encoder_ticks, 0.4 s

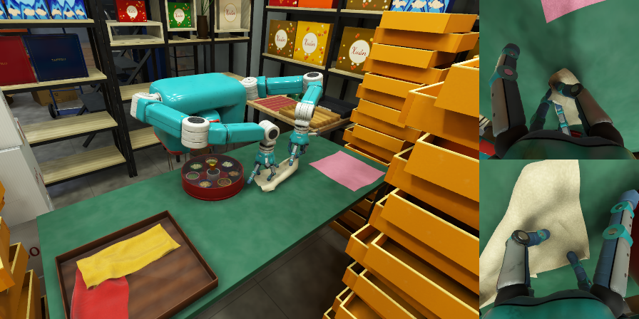R joints 96 10 -80 74 -90 83 74, 434 78 13, 1 0 -100, -99 -15 -1, 41, tips 0 -28 123, 94 0 111, 0 27 123, -93 0 111. L joints 91 67 -82 109 -82 81 85, 453 251 66, -1 0 -100, 91 42 0, 0, tips 0 0 122, 75 0 122, 0 -13 122, -75 0 122. Torso joints 316. Base. Camera 1097 -560 648, -68 52 -52, 59 81 4
3141,2163,1141,2885,1027,2993,2887,41,0,-28,123,94,0,111,0,27,123,-93,0,111,3086,2811,1110,3292,1114,2966,3017,0,0,0,122,75,0,122,0,-13,122,-75,0,122,316,0,0,2048

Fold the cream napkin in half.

3138,2162,1138,2884,1025,2991,2886,31,0,-21,123,97,0,108,0,22,123,-97,0,108,3086,2810,1110,3291,1115,2967,3016,0,0,-23,102,76,0,121,0,21,94,-75,0,122,316,0,0,2048
